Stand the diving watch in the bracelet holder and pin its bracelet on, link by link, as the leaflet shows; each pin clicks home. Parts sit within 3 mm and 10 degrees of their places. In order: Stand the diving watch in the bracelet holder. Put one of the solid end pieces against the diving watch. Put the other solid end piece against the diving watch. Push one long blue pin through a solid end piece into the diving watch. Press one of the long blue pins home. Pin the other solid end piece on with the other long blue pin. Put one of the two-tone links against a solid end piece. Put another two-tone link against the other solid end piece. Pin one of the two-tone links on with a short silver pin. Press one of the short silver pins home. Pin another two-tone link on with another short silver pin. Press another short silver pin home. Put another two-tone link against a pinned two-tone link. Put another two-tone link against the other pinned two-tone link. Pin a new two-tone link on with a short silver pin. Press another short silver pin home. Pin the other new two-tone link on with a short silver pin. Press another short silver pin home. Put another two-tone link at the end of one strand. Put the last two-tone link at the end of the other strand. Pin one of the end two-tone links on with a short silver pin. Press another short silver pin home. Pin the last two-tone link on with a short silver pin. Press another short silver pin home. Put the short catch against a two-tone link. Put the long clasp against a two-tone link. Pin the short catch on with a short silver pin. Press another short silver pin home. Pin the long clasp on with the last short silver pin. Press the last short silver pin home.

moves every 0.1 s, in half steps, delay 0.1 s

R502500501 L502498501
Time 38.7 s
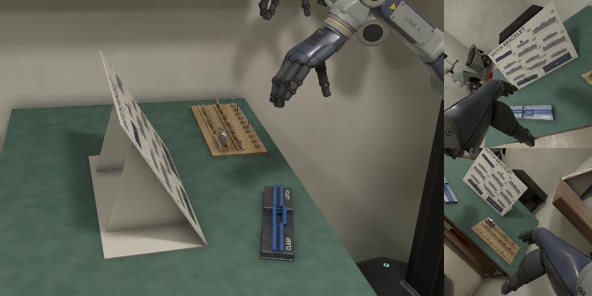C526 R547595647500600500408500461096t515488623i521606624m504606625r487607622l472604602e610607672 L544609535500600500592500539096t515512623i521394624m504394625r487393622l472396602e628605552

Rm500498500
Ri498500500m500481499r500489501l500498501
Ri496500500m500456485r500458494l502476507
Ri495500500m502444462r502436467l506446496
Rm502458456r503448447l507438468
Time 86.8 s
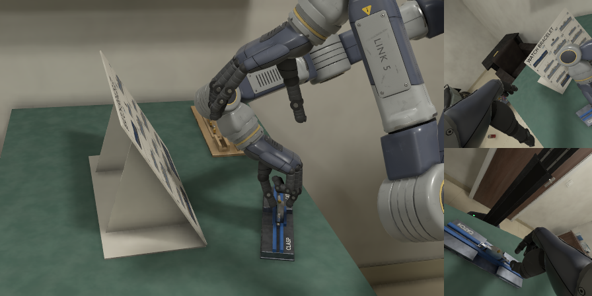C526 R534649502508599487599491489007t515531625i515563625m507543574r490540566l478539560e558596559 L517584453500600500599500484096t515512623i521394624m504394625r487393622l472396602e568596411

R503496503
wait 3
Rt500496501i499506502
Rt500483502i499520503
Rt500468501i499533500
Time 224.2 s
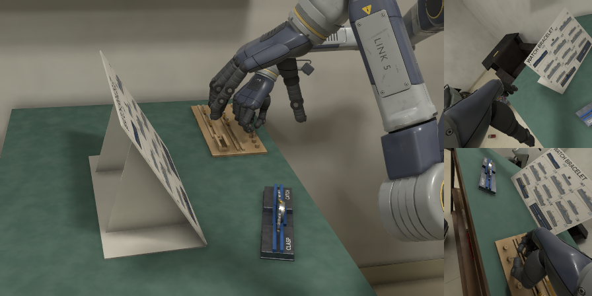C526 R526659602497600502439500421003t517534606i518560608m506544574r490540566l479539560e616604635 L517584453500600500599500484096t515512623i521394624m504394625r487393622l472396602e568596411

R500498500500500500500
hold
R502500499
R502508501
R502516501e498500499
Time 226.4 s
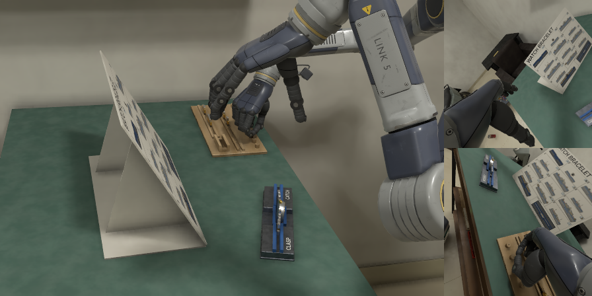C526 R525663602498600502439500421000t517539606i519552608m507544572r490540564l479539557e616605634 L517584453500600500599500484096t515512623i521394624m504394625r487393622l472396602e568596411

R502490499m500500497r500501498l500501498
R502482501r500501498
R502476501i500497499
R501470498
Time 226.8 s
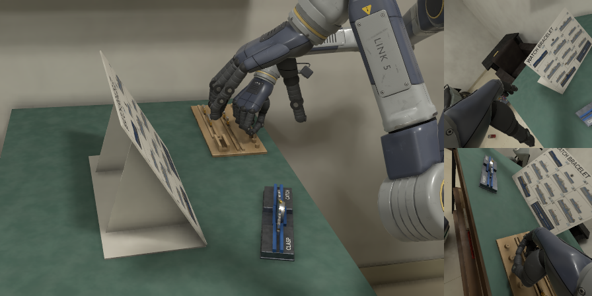C526 R525662602498600502439500421000t518539606i520552607m507544569r490541561l478540555e616604635 L517584453500600500599500484096t515512623i521394624m504394625r487393622l472396602e568596411

R503458490499502502500
R504448478499504502500
R507454452500508500500e497480510
R509466426501512498500e492482508
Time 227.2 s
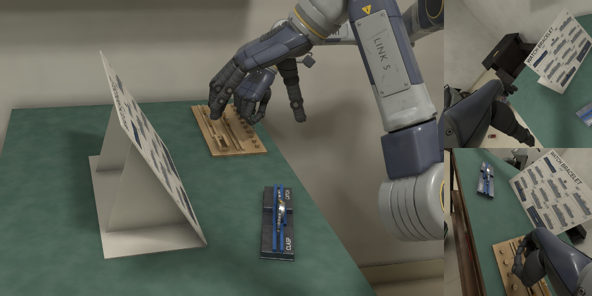C526 R526653600497600502438499422000t518539606i519551608m507544568r490541561l478540555e617602636 L517584453500600500599500484096t515512623i521394624m504394625r487393622l472396602e568596411

R512480408500516500500e485490502
R512490400500518500500e479504494
R513494396500518500500e468510489
R513498396500518500500e459514483
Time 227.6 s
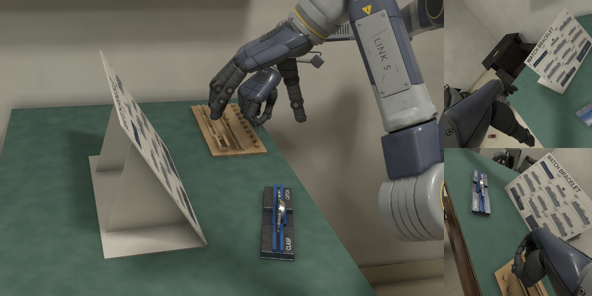C526 R528648579498600503429501430000t518539606i519551608m507544568r490541561l478540555e612600636 L517584453500600500599500484096t515512623i521394624m504394625r487393622l472396602e568596411

R513498396499518502500e452520477
R513498396498518501500
R513498396498520499500
R513498398500520500500
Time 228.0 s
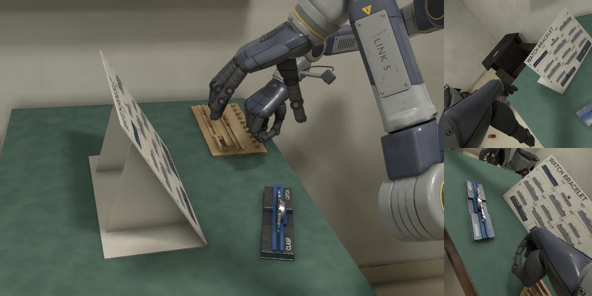C526 R530648559498600503421500439000t518539606i519551608m507544568r490541561l478540555e604604632 L517585453500600500599500484096t515512623i521394624m504394625r487393622l472396602e568596411

R513498398500518500500
R512498402500518500500e431524434
R511498414499516502500e436516435
R511498428499512502500
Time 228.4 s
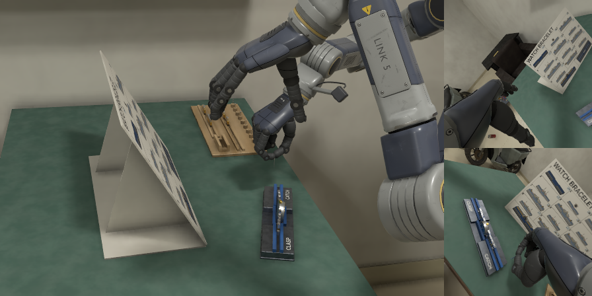C526 R533648537499600503413501450000t518539606i519552608m507544568r490541561l478540555e589611618 L517584453500600500599500484096t515512623i521394624m504394625r487393622l472396602e568596411

R509498451500508500500
R505498472500506500500
R503500488
hold
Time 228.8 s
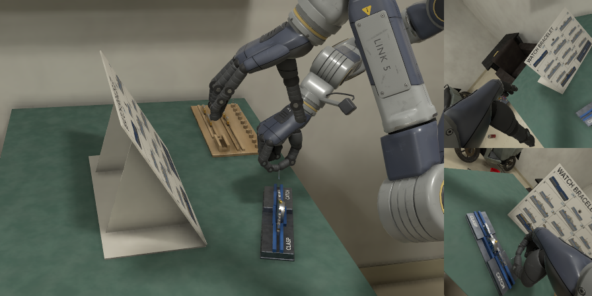C526 R534647525499600503410500457000t518539606i519552608m507544568r490541561l478540555e581613608 L517584453500600500599500484096t515512623i521394624m504394625r487393622l472396602e568596411

hold
hold
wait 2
R503500503
hold
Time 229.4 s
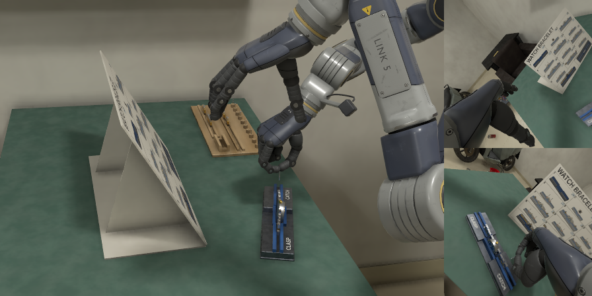C526 R534648524499600503410500457000t518539606i519552608m507544568r490541561l478540555e581613608 L517584453500600500599500484096t515512623i521394624m504394625r487393622l472396602e568596411

hold
hold
R504508501498500501500
R504520501497500503500
R506526502497500505500
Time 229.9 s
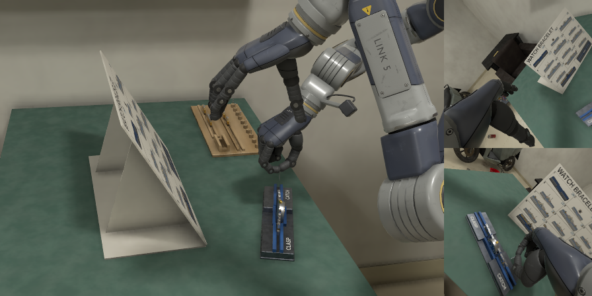C526 R534649525498600502410499457000t518539606i519552608m507544568r490541561l478540555e583615609 L517585453500600500599500484096t515512623i521394624m504394625r487393622l472396602e568596411

R506526502
R504524501
R502518501499500502500
R502512501
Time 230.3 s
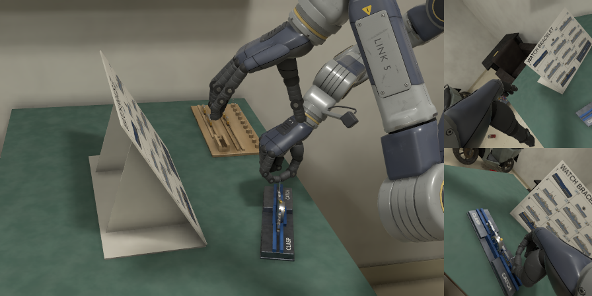C526 R535655525496600501410497457000t518539606i519552608m507544568r490541561l478540555e587618609 L517584453500600500599500484096t515512623i521394624m504394625r487393622l472396602e568596411

R501508502
hold
R504502501
hold
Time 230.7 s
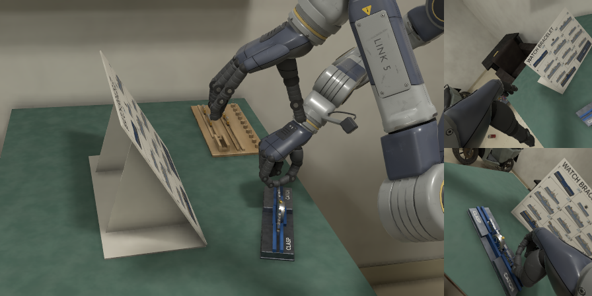C526 R534656525495600501410496457000t518539606i519552608m507544568r490541561l478540555e587618609 L517584453500600500599500484096t515512623i521394624m504394625r487393622l472396602e568596411

R502498501
hold
hold
R503508503
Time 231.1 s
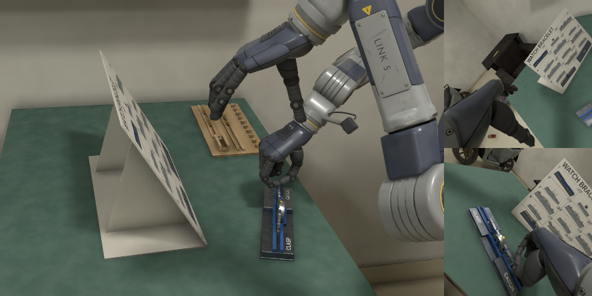C526 R535656525495600501410496457000t518539606i519552608m507544568r490541561l478540555e587618609 L517584453500600500599500484096t515512623i521394624m504394625r487393622l472396602e568596411

R503516503e503498503
R503518503
R503522503
R502520501
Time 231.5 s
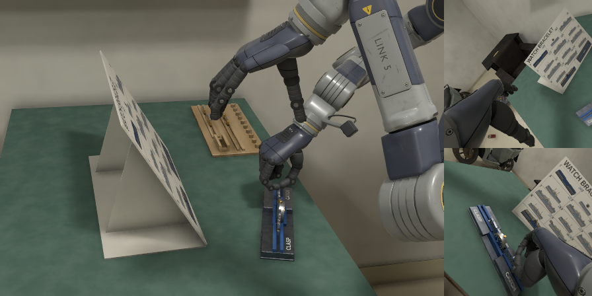C526 R535659525495600501410496457000t518539606i519551607m507544568r490541561l478540555e588618610 L517584453500600500599500484096t515512623i521394624m504394625r487393622l472396602e568596411

R501518502
R503512503
R501502502i500498500
R502498501t500501500i500499500
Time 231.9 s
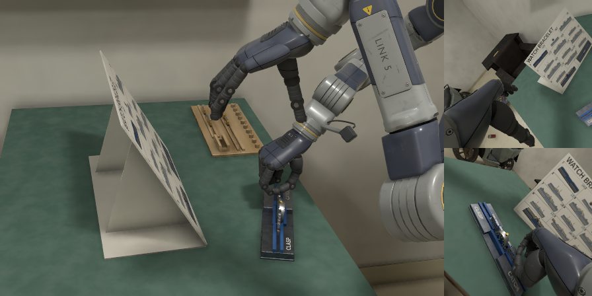C526 R535661525495600501410496457000t518538605i519552607m507544568r490541561l478540555e589619610 L517585453500600500599500484096t515512623i521394624m504394625r487393622l472396602e568596411

Rt500499500i500501500
Rt500497500i500502500
Rt500496501i500504500
Rt500495500i499504500
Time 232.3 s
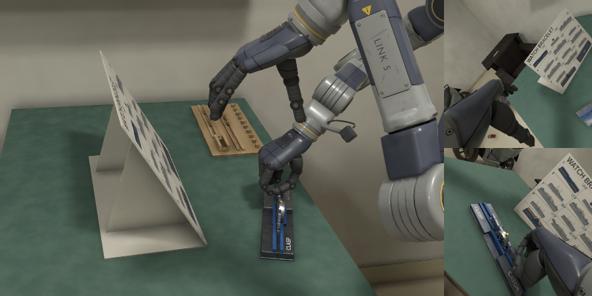C526 R535661525495600501410496457000t518537605i519553607m507544568r490541561l478540555e589619609 L517584453500600500599500484096t515512623i521394624m504394625r487393622l472396602e568596411

Rt500497500i499505500m500500501r500500501
Rt500499500i499505500m500500502r500500502l500500502
Rl501499503
R501492502m500500502r500500502
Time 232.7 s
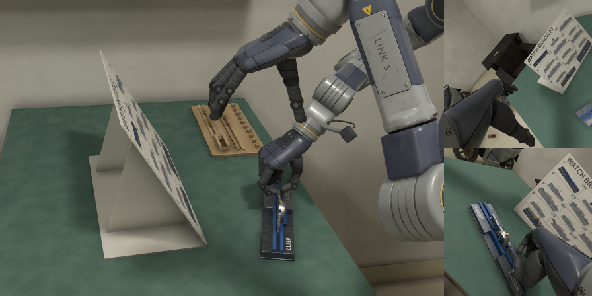C526 R535661525495600501410496457002t517534606i518558607m507544569r490541562l478540556e589619609 L517584453500600500599500484096t515512623i521394624m504394625r487393622l472396602e568596411

R502486501m500500502r500500502l500499502
R495486497m500500502r500500502l500500502
R488492491i500500501m499500502r500500502
R489500493m499500502
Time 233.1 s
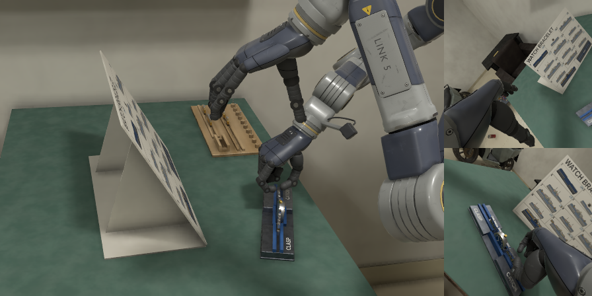C526 R534659524495600501410496457003t517534606i518560607m507544572r490541564l479539559e588619609 L517584453500600500599500484096t515512623i521394624m504394625r487393622l472396602e568596411

R495508497m500500502
R498512499
R502516501m500500501
R502514501t500500501
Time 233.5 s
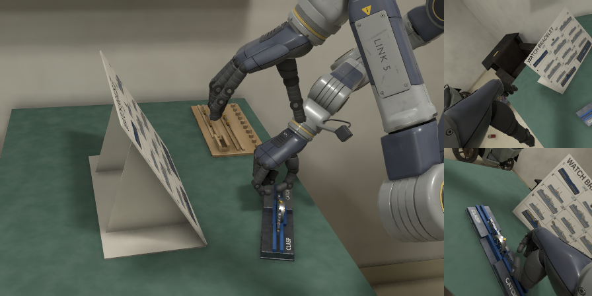C526 R532660523495600501410496457002t517534605i518560608m506544574r490541565l479539560e587619608 L517584453500600500599500484096t515512623i521394624m504394625r487393622l472396602e568596411

R502514501
R502506501
R501500502t501498503
R501494502t501497504
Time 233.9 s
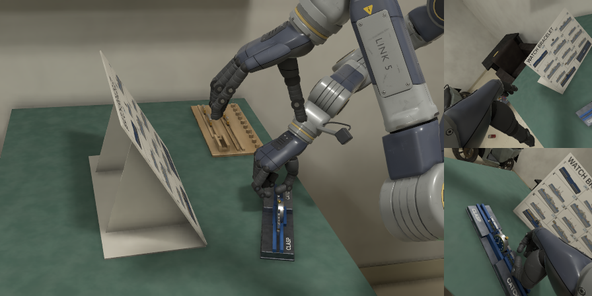C526 R532661523495600501410496457001t517536604i518560608m506543574r490541565l479539560e587619608 L517584453500600500599500484096t515512623i521394624m504394625r487393622l472396602e568596411

R502490501
R502492501t500497502
Rt500499500
Rt500501499
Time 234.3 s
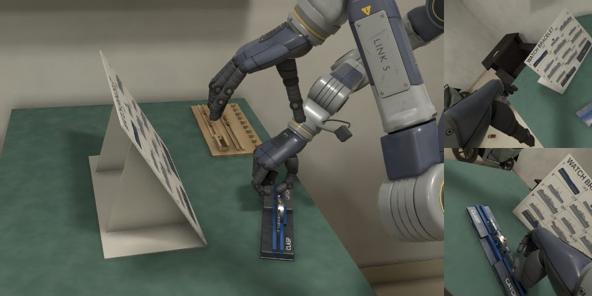C526 R532660523495600501410496457004t518533608i518560608m506543574r490541565l479539560e587619608 L517585453500600500599500484096t515512623i521394624m504394625r487393622l472396602e568596411

hold
R502496501t500501499
R504488501e491492504
R503480505500502500500
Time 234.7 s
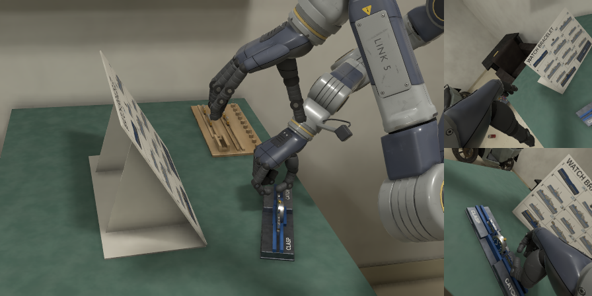C526 R532659523495600501410496457003t518534607i518560608m506543574r490541565l479539560e586618608 L517585453500600500599500484096t515512623i521394624m504394625r487393622l472396602e568596411

R500474523500506500500
R497472543500510500500
R494478569500518500500
R494486592501524498500e544492543
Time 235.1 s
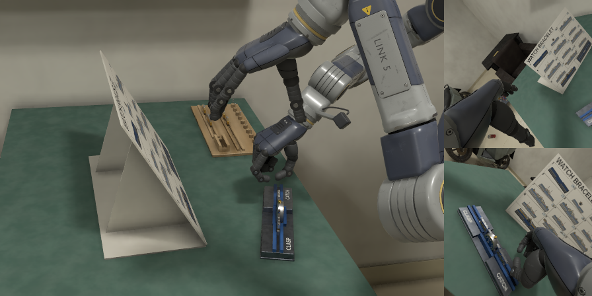C526 R531654529495600501407496462003t518534607i518560608m506543574r490541565l479539560e587617610 L517584453500600500599500484096t515512623i521394624m504394625r487393622l472396602e567596411

R493494604501526498500e552490547
R493498606501526498500e555494544
R493500606501528498500e556496538
R490498607502528499500e554492531
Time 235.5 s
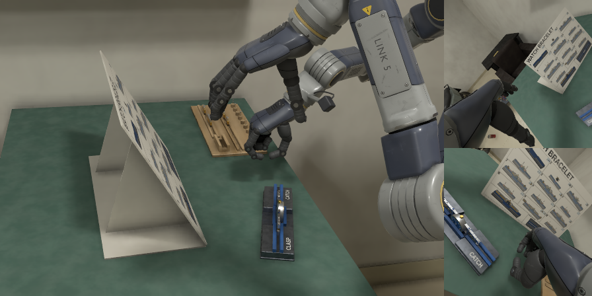C526 R530653552497600502402497481003t518534607i518560608m506543574r490541565l479539560e598616620 L517585453500600500599500484096t515512623i521394624m504394625r487393622l472396602e568596411

R490498607502528499500e551490528
R493500606501528498500e547490525
R493500606500528500500e544490522
R490500607500528500500
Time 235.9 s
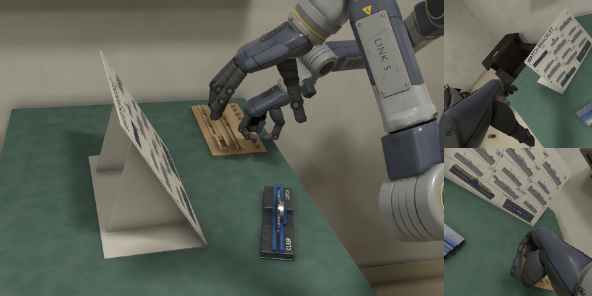C526 R527653578498600503400498505003t518534607i518560608m506543574r490541565l479539560e613614628 L517584453500600500599500484096t515512623i521394624m504394625r487393622l472396602e568596411

R490498607501528498500
R493498606501528498500
R493500606502528499500e522488512
R491500605502528499500e515484514
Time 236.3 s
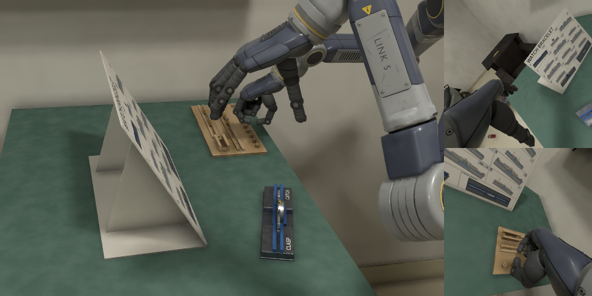C526 R525653598500600503403499524003t518534607i518560608m506543574r490541565l479539560e618613629 L517584453500600500599500484096t515512623i521394624m504394625r487393622l472396602e568596411

R491500603500526500500e512488509
R494504594500524500500e509492506
R494512575502520501500
R496520553500514500500
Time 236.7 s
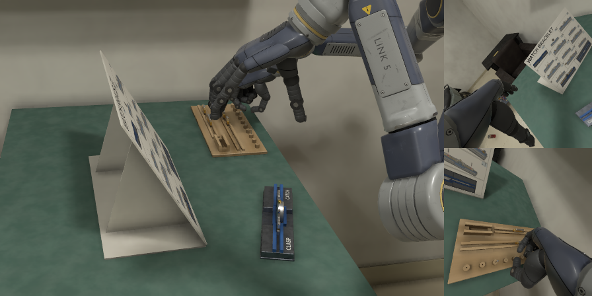C526 R523654620501600503409500542003t518534607i518560608m506543574r490541565l479539560e621610632 L517584453500600500599500484096t515512623i521394624m504394625r487393622l472396602e568596411

R499524527500508500500
R502522507
R502512499
hold
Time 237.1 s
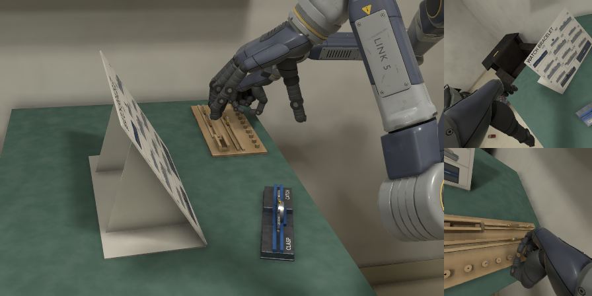C526 R523659625502600503411500546003t518534607i518560608m506543574r490541565l479539560e622612631 L517584453500600500599500484096t515512623i521394624m504394625r487393622l472396602e568596411

hold
hold
hold
R501498498
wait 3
R502504501
R499510502
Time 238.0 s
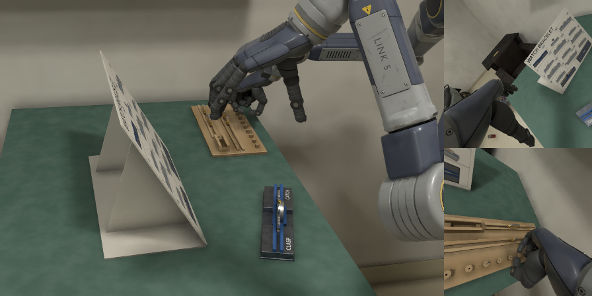C526 R522659625502600503411500546003t518534607i518560608m506543574r490541565l479539560e622612630 L517584453500600500599500484096t515512623i521394624m504394625r487393622l472396602e568596411

R499516502
R499516502
R501514502
R502510501
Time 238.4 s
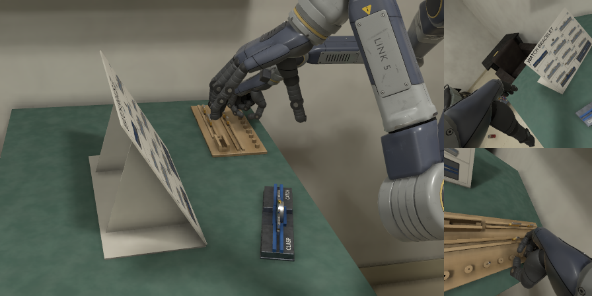C526 R522662625502600503411500546003t518534607i518560608m506543574r490541565l479539560e622613629 L517584453500600500599500484096t515512623i521394624m504394625r487393622l472396602e568596411

R502506499
hold
hold
Rt500503500i501495500
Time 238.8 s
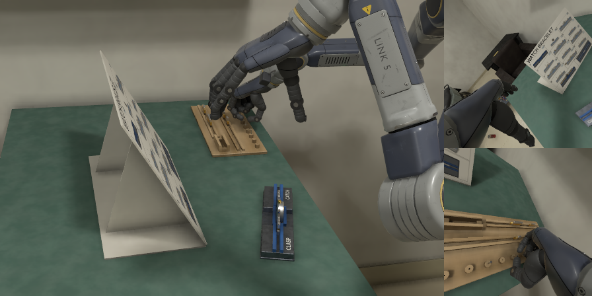C526 R522664625502600503411500546003t518534607i518560608m506543574r490541565l479539560e622614629 L517584453500600500599500484096t515512623i521394624m504394625r487393622l472396602e568596411

Rt500504500
Ri501494500
Rt500503499i500494499
hold
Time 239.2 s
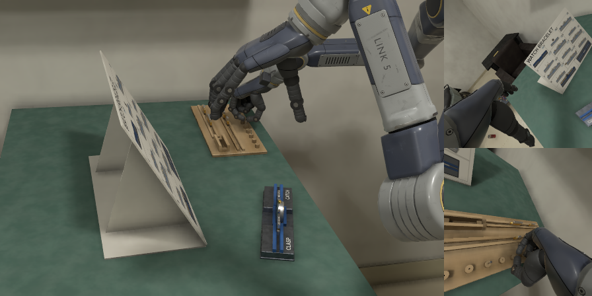C526 R522664625502600503411500546000t518537607i519554608m506543574r490541565l479539560e622614629 L517584453500600500599500484096t515512623i521394624m504394625r487393622l472396602e568596411

Rt500502500
Rt500499499
Rt500501498i501496497m500500498r500500499l500500498
Rm500500497r500500497
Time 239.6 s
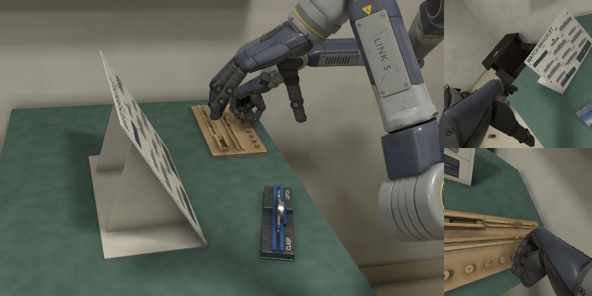C526 R522663625502600503411500546000t518538606i519552608m506543574r490541565l479539560e622614629 L517584453500600500599500484096t515512623i521394624m504394625r487393622l472396602e568596411

Rt500503499i501496498m500500497l500500497
Rm500500497r500500497
Rm500500497r500501498l501501498
Rr500501498l500501498
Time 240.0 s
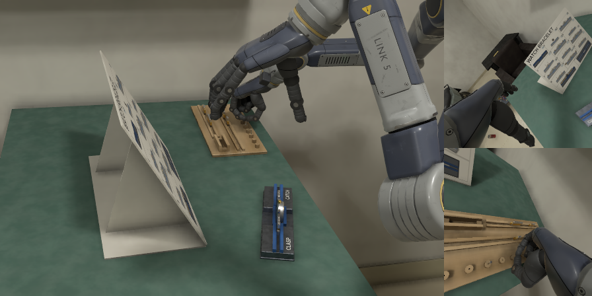C526 R522663625502600503411500546000t518538606i520551607m506543570r490541562l478539557e622614629 L517584453500600500599500484096t515512623i521394624m504394625r487393622l472396602e568596411

R502498501
R502492501
R502482501e495488509
R502474501
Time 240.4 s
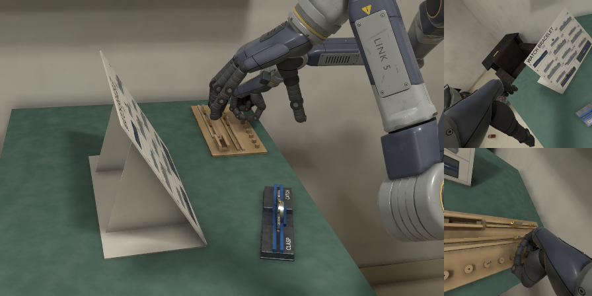C526 R522662625502600503411500546000t518538606i520551608m506543568r490541561l478540555e622613630 L517584453500600500599500484096t515512623i521394624m504394625r487393622l472396602e568596411

R502468499
R503456488500498500500
R503448474500494500500
R504454447500488500500e485484509
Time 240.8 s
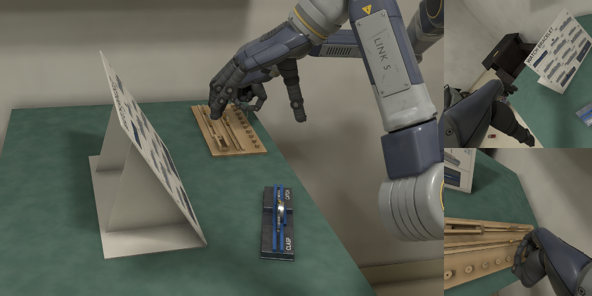C526 R522653623502600503410500544000t518538606i520551608m506543568r490541561l478540555e621610632 L517584453500600500599500484096t515512623i521394624m504394625r487393622l472396602e568596411

R507466421500484500500e481490503
R509480405500480500500e478500496
R511492397500478500500t500503499i500496498m500501499e473508491
R509498395500478500500m500501498r499500499l501500499e468510489
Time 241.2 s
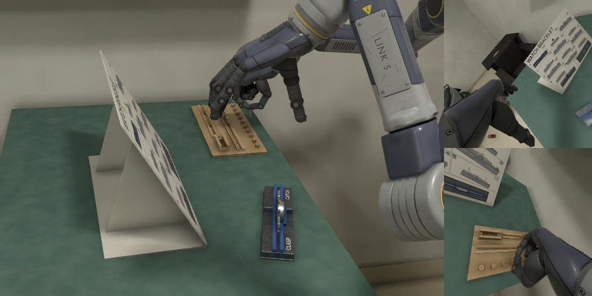C526 R523648606501600503406500533000t518538606i520551608m506543568r490541561l478540555e618609632 L517584453500600500599500484096t515512623i521394624m504394625r487393622l472396602e568596411

R509498395500478500500i500497498r499500498e462510486
R509500395500478500500e457508482
R509498395498478499500l500500499e452508479
R511498395498478499500e448508476
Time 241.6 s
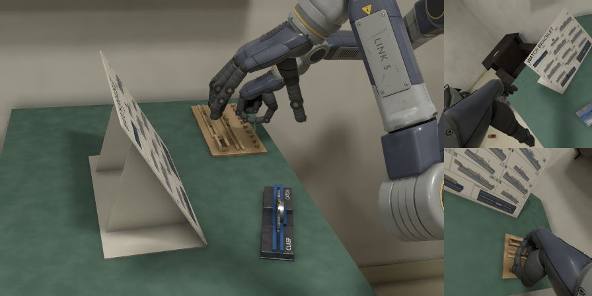C526 R525648583500600504401500517000t518538606i519551608m506544567r490541559l479540554e611611629 L517584453500600500599500484096t515512623i521394624m504394625r487393622l472396602e568596411

R509498395500478500500e443506472
R509500395500478500500e440506468
R509500395500478500500e439506463
R509498395498478499500e439504459
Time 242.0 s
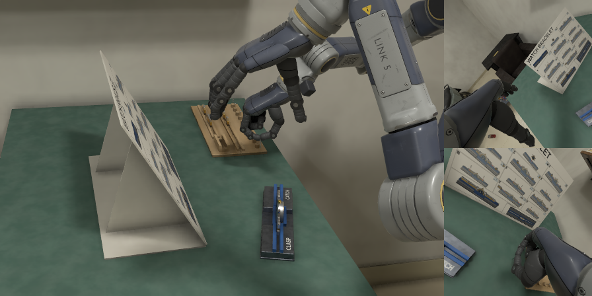C526 R527648560500600504400500501000t518538606i519551608m506544567r490541559l478540553e599613623 L517584453500600500599500484096t515512623i521394624m504394625r487393622l472396602e568596411

R509498395498478499500e438502454
R511498397500478500500e439500449
R511498397499478502500e441498443
R509498395499478502500e444496439
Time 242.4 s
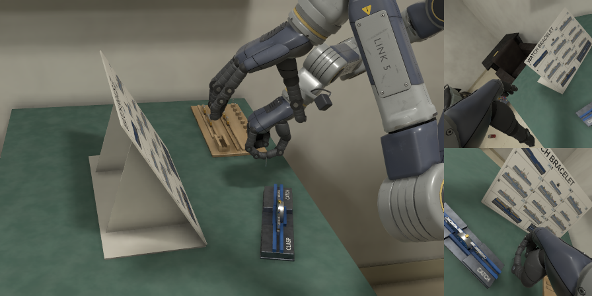C526 R529648537500600504401501484000t518538606i519551608m506544567r490541559l478540553e585613613 L517584453500600500599500484096t515512623i521394624m504394625r487393622l472396602e568596411

R509498397498478501500e449494437
R511498397498478499500e452490433
R510498399498478499500e454488432
R509498411499480502500m500500499e463490436
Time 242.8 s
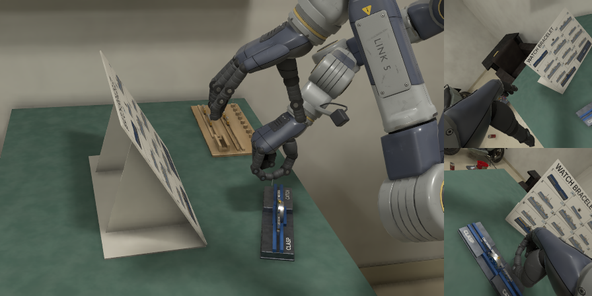C526 R530648514500600504405501468000t518538606i519551608m506544567r490541559l478540553e573611599 L517584453500600500599500484096t515512623i521394624m504394625r487393622l472396602e568596411

R507498427499484502500e473490447
R507498450498490499500
R506498470498494499500
R503498488
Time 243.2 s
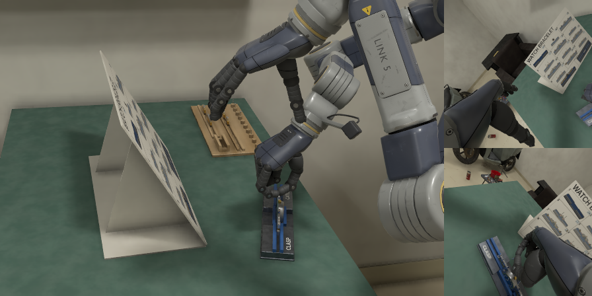C526 R531648499499600504409501458000t518538606i519551608m506544566r490541559l478540553e566609587 L517585453500600500599500484096t515512623i521394624m504394625r487393622l472396602e568596411

hold
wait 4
R503500503
hold
hold
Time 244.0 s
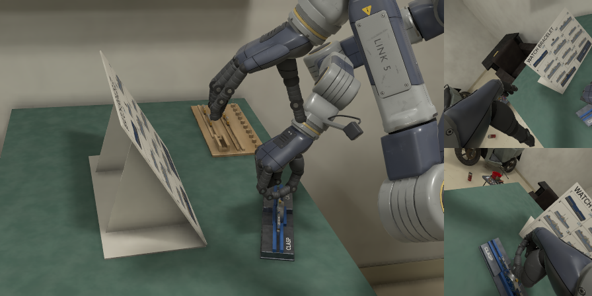C526 R532648498499600503410500457000t518538606i519551608m506544566r490541559l478540553e566609586 L517585453500600500599500484096t515512623i521394624m504394625r487393622l472396602e568596411

hold
R504508501499500502500
R506520502
R506526500499500502500
R506526500499500504500
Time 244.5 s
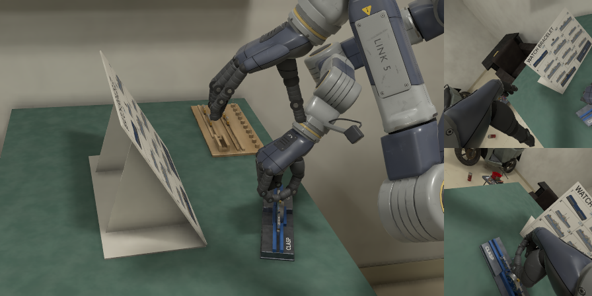C526 R532650498498600503410500457000t518538606i519551608m506544566r490541559l478540553e567610586 L517585453500600500599500484096t515512623i521394624m504394625r487393622l472396602e568596411

R506522500
R504518501
R502512501
R502508501
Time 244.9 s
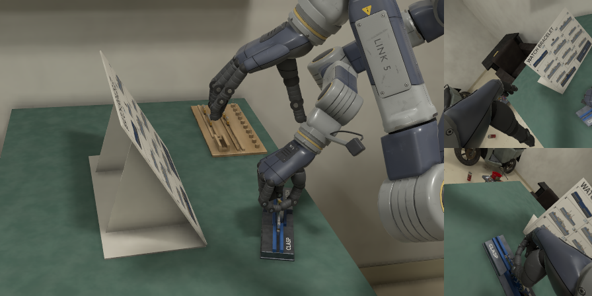C526 R532655498497600503410498457000t518538606i519551608m506544566r490541559l478540553e569613586 L517584453500600500599500484096t515512623i521394624m504394625r487393622l472396602e568596411

hold
hold
hold
hold
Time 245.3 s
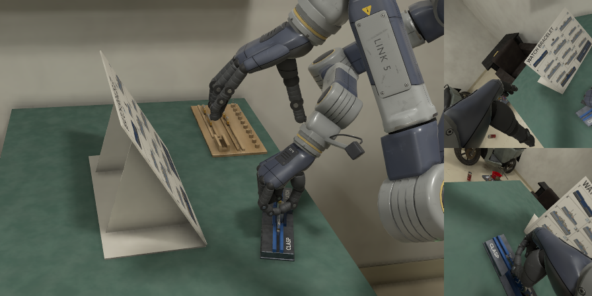C526 R532656498497600503410498457000t518538606i519551608m506544566r490541559l478540553e569614586 L517585453500600500599500484096t515512623i521394624m504394625r487393622l472396602e568596411

R503508503
R503516503e501500502
R503518503
R503520503t501503499i501496498
